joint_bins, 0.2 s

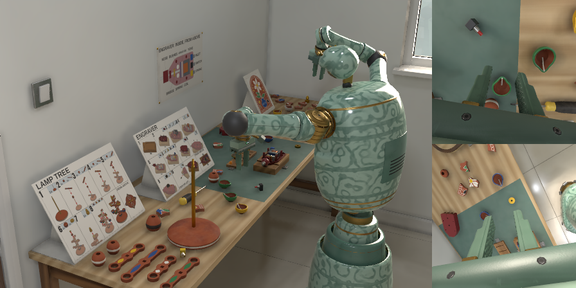R joints 133 61 -87 110 162 -149 22, 456 -334 379, 20 -17 -97, -98 1 -20, 29. L joints 127 66 -125 131 117 -89 89, 392 286 128, -1 -1 -100, -3 100 -1, 35. Torso joints 246. Base. Camera -973 1906 1079, 63 -68 -38, -73 -68 1

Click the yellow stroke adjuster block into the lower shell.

128 128 128 128 128 128 128 66 127 168 134 133 131 102 155 81 128 128 128 128
